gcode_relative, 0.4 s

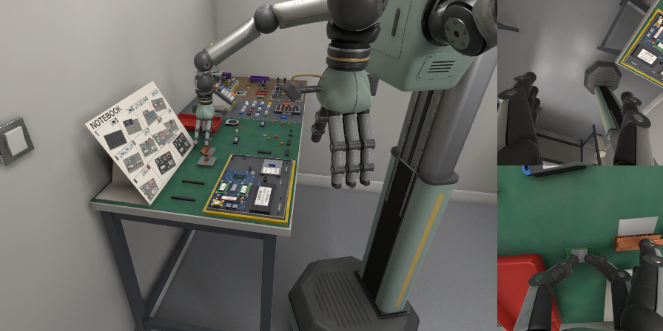R 584 -437 26, 0 0 -100, 36 93 0, 8, tips 0 -12 145, 23 90 138, 0 14 147, -23 91 138. L 396 361 359, 0 0 -100, 1 -100 0, 126, tips 0 76 145, 23 -74 147, 0 -74 147, -23 -74 147. Base. Camera 615 798 620, -14 -84 -52, -99 17 0

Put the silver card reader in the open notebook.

T1 G91 G1 X0.4 Y0.1 Z14.1 A0.0 B0.0 C0.0 S0.0
T1 M100 (thumb) 0.0 1.5 -1.0
T1 M100 (index) 0.0 -8.3 4.2
T1 M100 (middle) 0.0 -2.0 -1.0
T1 M100 (ring) 0.0 -5.4 3.4
